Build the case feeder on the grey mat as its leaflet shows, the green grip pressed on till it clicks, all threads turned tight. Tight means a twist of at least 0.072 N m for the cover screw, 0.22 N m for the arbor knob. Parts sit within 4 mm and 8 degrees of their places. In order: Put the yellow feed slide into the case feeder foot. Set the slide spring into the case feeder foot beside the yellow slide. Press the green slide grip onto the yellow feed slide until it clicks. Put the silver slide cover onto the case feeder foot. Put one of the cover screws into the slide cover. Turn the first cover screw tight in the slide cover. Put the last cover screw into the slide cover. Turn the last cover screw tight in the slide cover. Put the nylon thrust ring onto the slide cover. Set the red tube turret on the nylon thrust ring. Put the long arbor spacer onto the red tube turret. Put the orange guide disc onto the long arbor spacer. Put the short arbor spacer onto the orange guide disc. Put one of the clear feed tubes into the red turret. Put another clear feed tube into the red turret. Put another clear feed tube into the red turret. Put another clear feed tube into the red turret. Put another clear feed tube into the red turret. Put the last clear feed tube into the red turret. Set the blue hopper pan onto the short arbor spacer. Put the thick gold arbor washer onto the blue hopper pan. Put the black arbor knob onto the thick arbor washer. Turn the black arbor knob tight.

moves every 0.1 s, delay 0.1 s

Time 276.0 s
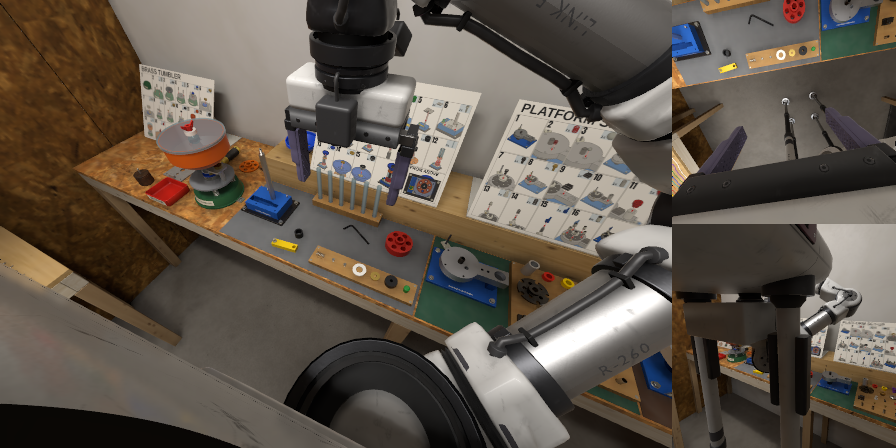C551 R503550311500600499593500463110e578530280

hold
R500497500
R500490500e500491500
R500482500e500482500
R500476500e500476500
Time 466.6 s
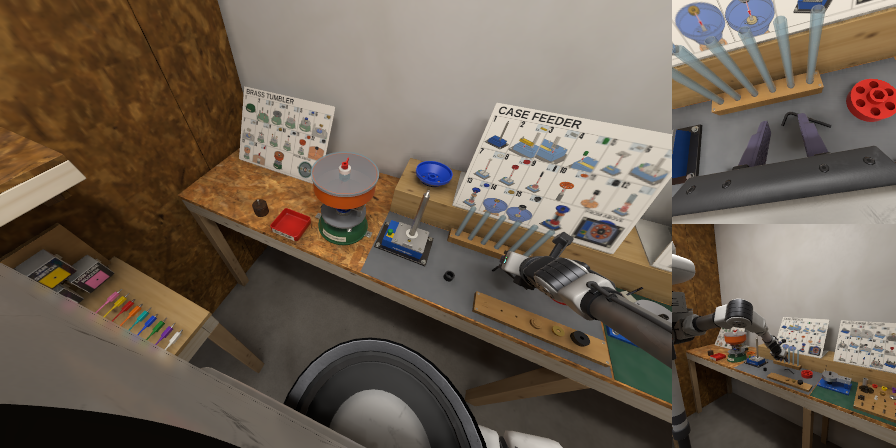C551 R627643337530574560590500456039e591550230

R554506486e502505504
R554506486e505525495
R553506487e506542487
R551506486e505547488
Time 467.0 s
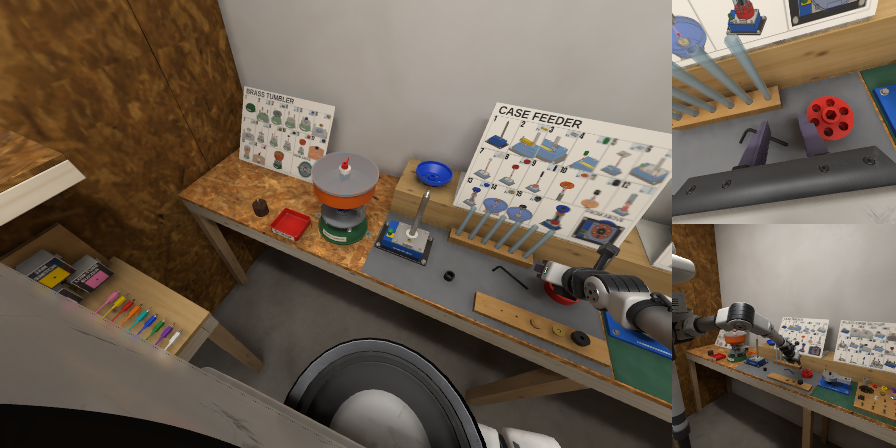C551 R649646332530574560589500455039e593559228

R542505488e503540494
R530504492e502529499
R516502496e501514501
R507500498e501503502
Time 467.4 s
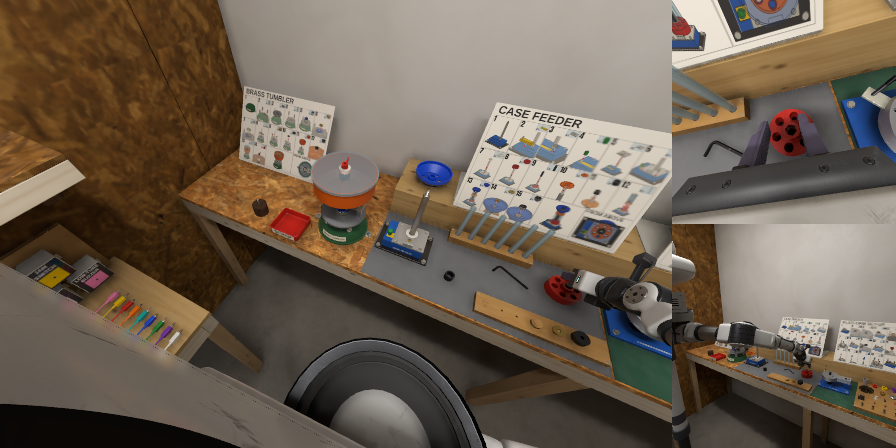C551 R662648328529574560590501456039e594571226

hold
hold
hold
hold
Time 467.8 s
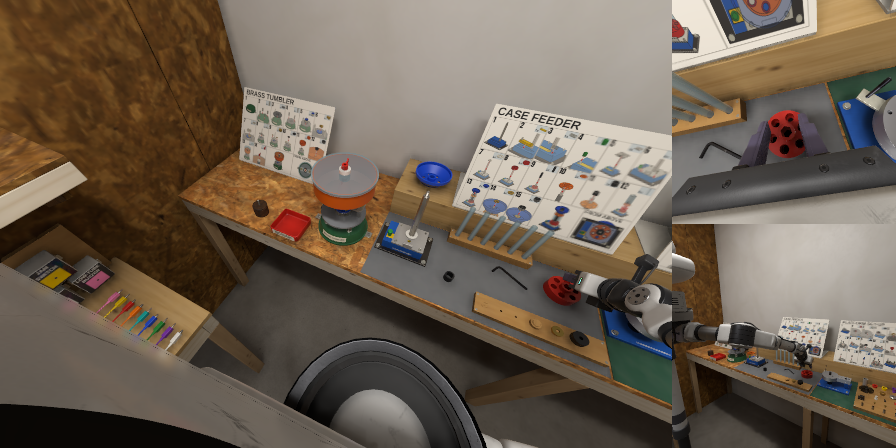C551 R662648328530574560590500456039e594572227

hold
R499511501
R498521502
R498524502
R500518501
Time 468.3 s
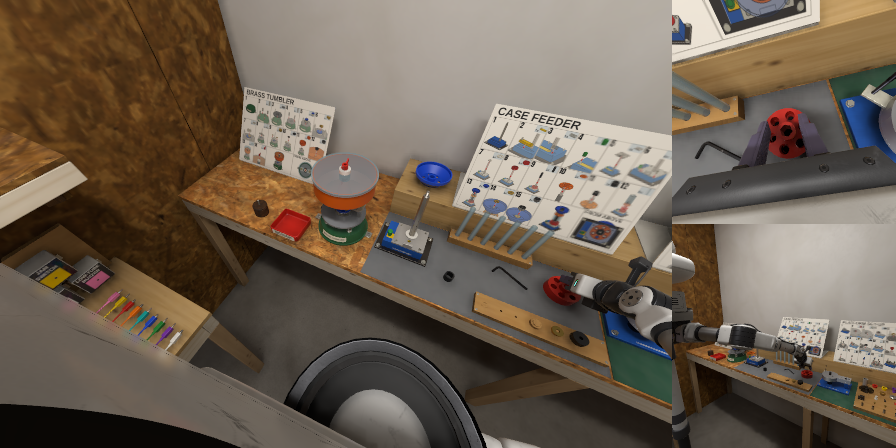C551 R662652329530574560590500456039e594575227

R500510499
hold
R500500500
R500500500500500501494
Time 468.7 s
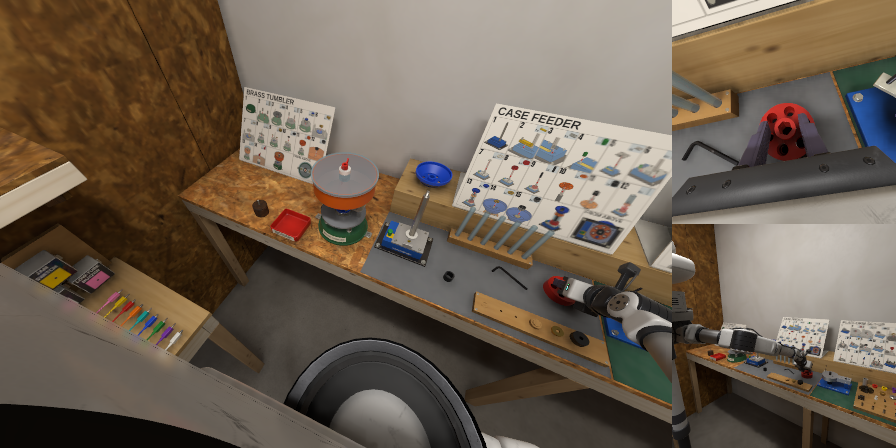C551 R662657329530574560590500456039e594578228

hold
hold
hold
R500500500500500500494
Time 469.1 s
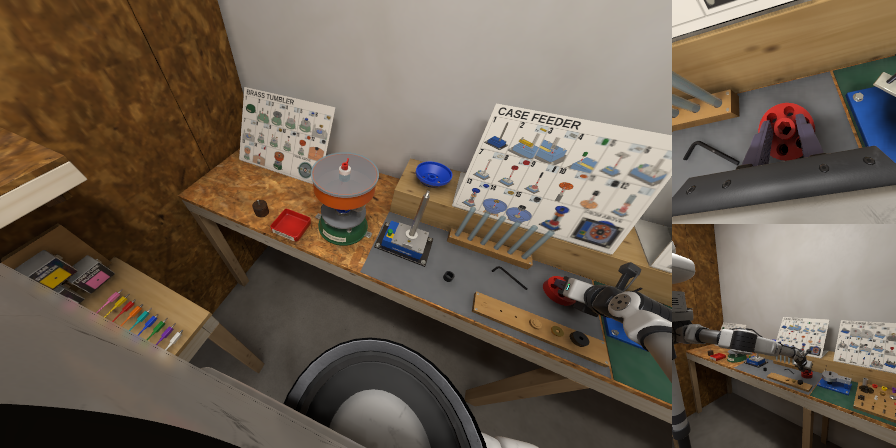C551 R662657329529574560590501456033e594578228

hold
R500500500500500500494
hold
R500500500500500500494
